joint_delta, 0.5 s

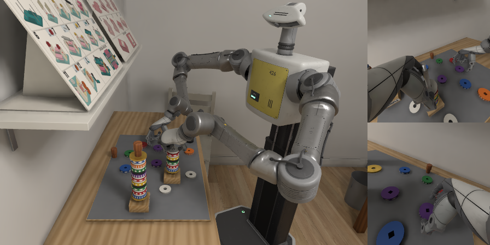R joints 49 72 -94 127 4 -54 129, 531 -245 898, 7 33 -94, 95 -31 -4, 40, tips 13 12 129, 16 89 130, 7 47 80, -11 44 71. L joints 51 47 -61 123 53 -55 61, 549 0 1022, -25 -37 -90, -84 54 1, 25, tips 15 -21 122, 17 -76 123, 7 -48 70, -11 -45 62. Torso joints 810. Base. Camera 882 816 1569, -38 -82 -44, -92 40 5

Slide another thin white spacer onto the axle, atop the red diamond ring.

R471481507466474518509489t502507493i500490494m500500500r500500499 L503517510503511494503505t499504502i499493500m500501504r500501503 B500500500
